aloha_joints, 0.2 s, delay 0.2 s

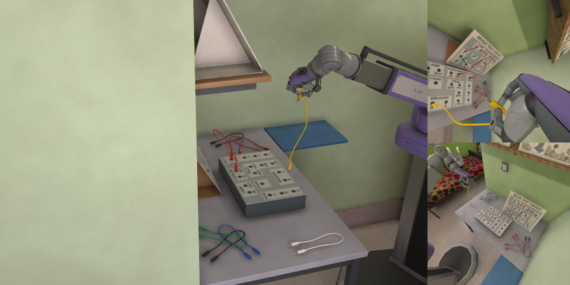R joints 12 113 123 -49 -105 28, 558 -250 1272, -46 -21 -86, 40 -92 1, 0, tips 18 38 104, 19 57 104, 7 32 70, -8 29 64, -17 31 56. Torso joints 714. Base. Camera 1762 848 1928, -53 -71 -47, -80 60 0
[0.204, 1.976, 0.123, -0.851, -1.825, 0.487, 0.00, 0.018, 0.038, 0.104, 0.019, 0.057, 0.104, 0.007, 0.032, 0.070, -0.008, 0.029, 0.064, -0.017, 0.031, 0.056, 0.714, 0.000, 0.000, 0.000]

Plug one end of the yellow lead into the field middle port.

[0.218, 1.881, 0.170, -0.839, -1.802, 0.587, 0.00, 0.020, 0.056, 0.091, 0.023, 0.041, 0.093, 0.007, 0.033, 0.070, -0.008, 0.029, 0.063, -0.016, 0.031, 0.057, 0.714, 0.000, 0.000, 0.000]
